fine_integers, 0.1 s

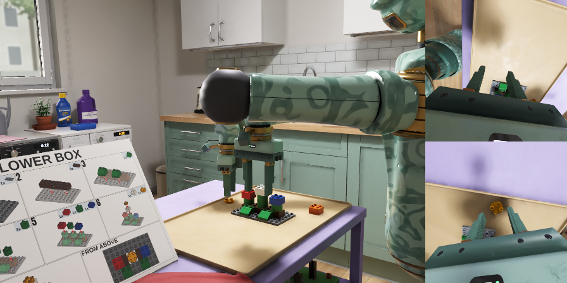R 635 -63 46, 0 1 -100, 27 -96 -1, 48. L 422 154 136, 1 1 -100, 99 -13 0, 47. Base. Camera -2 983 401, 55 -82 -16, -83 -55 -3
63455,-6342,4612,-31026,-4250,-20,4804,42192,15420,13610,-23633,-20687,-130,4749,0,0,0

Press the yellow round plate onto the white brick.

63556,-6424,4046,-31026,-4250,-10,4204,42186,15423,13603,-23632,-20689,-127,4749,9,18,3
